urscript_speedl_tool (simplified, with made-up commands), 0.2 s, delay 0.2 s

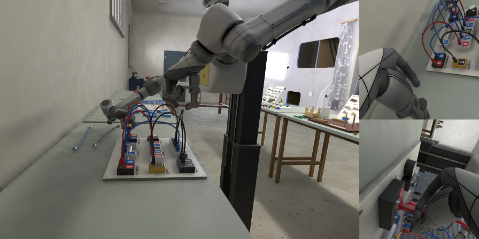R -264 317 1265, 27 38 -88, 96 -5 28, 0, tips 18 43 123, 20 59 124, 7 49 67, -11 46 60. L 10 96 643, 0 100 0, 81 0 -59, 12, tips 16 -30 122, 18 -71 124, 7 -47 80, -11 -43 71. Base. Camera 400, 1 20 98, 100 -5 0

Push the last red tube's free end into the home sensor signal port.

right: speedl(in_tool([-0.009, -0.001, -0.005, 0.00, 0.00, 0.00]), a=5)
right: rq_move(255)
right: set_thumb([-0.018, -0.105, 0.045])
right: set_index([-0.018, 0.091, 0.055])
right: set_middle([0.000, -0.005, 0.028])
right: set_ring([0.000, -0.001, 0.022])
left: speedl(in_tool([-0.001, -0.001, 0.000, 0.00, 0.00, 0.00]), a=5)
left: rq_move(224)
left: set_thumb([0.000, 0.000, 0.000])
left: set_index([0.000, 0.000, 0.000])
left: set_middle([0.000, 0.000, 0.000])
left: set_ring([0.000, 0.000, 0.000])
set_base([0.000, 0.000, 0.00])
